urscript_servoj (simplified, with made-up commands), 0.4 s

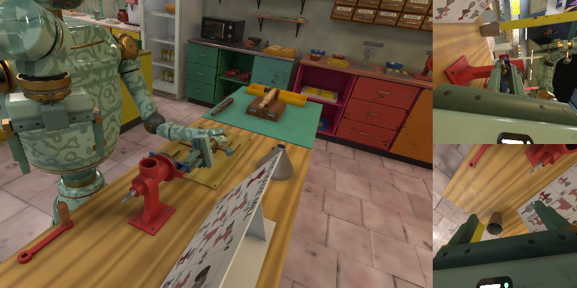R joints 136 58 -113 112 -104 114 -137, 410 -287 340, 0 0 -100, 50 87 0, 110. L joints 28 1 0 78 126 -109 -155, 490 39 152, 1 -100 1, -35 1 94, 16. Torso joints 372. Base. Camera 799 -523 622, -32 80 -51, 90 43 10
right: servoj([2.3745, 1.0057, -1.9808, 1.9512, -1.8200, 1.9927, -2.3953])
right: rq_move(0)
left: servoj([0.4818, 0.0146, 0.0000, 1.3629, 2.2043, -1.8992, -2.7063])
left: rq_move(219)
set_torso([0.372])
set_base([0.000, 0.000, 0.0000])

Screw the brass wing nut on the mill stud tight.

left: servoj([0.4805, 0.0150, -0.0009, 1.3662, 2.2038, -1.8977, -2.7034])
left: rq_move(126)
set_base([0.000, 0.000, 0.0002])
